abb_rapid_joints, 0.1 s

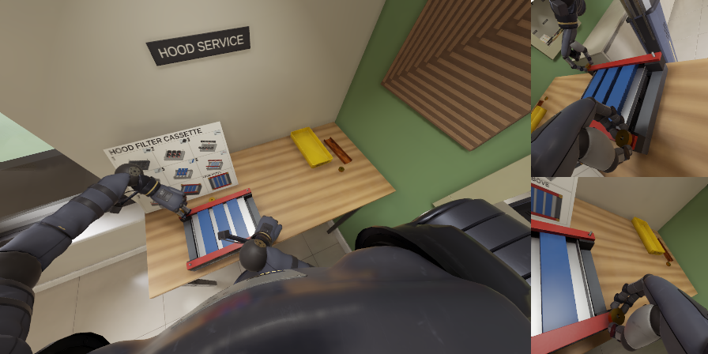R joints -16 7 -52 119 -46 -99 82, 280 -69 85, 0 0 -100, 77 -63 0, 18, tips 14 30 124, 25 62 125, 5 65 125, -10 43 56, -22 42 51. L joints 49 41 -72 72 101 -80 -107, 457 219 84, 0 0 -100, 63 78 0, 18, tips 16 -30 124, 25 -65 126, 4 -62 125, -10 -43 56, -22 -42 51. Torso joints 930. Base. Head -18 58. Camera 117 -20 747, 50 -17 -85, -31 -95 0
T_ROB_R: MoveAbsJ [-15.7,7.5,-51.7,118.6,-45.7,-99.5,81.8], vmax, fine, tool0;
T_ROB_R: g_MoveTo 18.3;
T_ROB_R: Set_thumb [14.2,30.3,123.8];
T_ROB_R: Set_index [25.0,62.4,125.0];
T_ROB_R: Set_middle [5.0,64.8,124.7];
T_ROB_R: Set_ring [-9.7,42.9,55.6];
T_ROB_R: Set_little [-22.0,41.7,50.9];
T_ROB_L: MoveAbsJ [49.1,40.7,-71.6,72.5,100.8,-80.2,-107.2], vmax, fine, tool0;
T_ROB_L: g_MoveTo 18.0;
T_ROB_L: Set_thumb [16.3,-30.4,124.5];
T_ROB_L: Set_index [24.8,-64.8,125.6];
T_ROB_L: Set_middle [4.5,-62.0,124.8];
T_ROB_L: Set_ring [-10.3,-42.7,55.8];
T_ROB_L: Set_little [-21.8,-42.1,50.6];
Set_torso [930.1];
Set_base [0.0,0.0,0.0];
Set_head [-18.1,58.0];

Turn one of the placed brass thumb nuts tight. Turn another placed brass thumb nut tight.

T_ROB_R: MoveAbsJ [-16.0,7.6,-51.5,118.7,-45.9,-99.7,82.1], vmax, fine, tool0;
T_ROB_R: g_MoveTo 21.0;
T_ROB_R: Set_thumb [14.2,28.3,123.8];
T_ROB_R: Set_index [25.0,64.4,125.0];
T_ROB_R: Set_middle [5.0,66.8,124.7];
T_ROB_R: Set_ring [-9.9,42.2,56.2];
T_ROB_R: Set_little [-21.7,41.7,51.0];
T_ROB_L: MoveAbsJ [49.1,41.0,-71.8,73.0,100.6,-80.5,-107.4], vmax, fine, tool0;
T_ROB_L: g_MoveTo 20.7;
T_ROB_L: Set_thumb [16.3,-28.4,124.5];
T_ROB_L: Set_index [24.8,-66.8,125.6];
T_ROB_L: Set_middle [5.5,-64.0,124.8];
T_ROB_L: Set_ring [-10.5,-42.4,56.0];
T_ROB_L: Set_little [-21.2,-41.6,50.9];
Set_base [-0.1,0.0,0.0];
Set_head [-18.2,57.9];
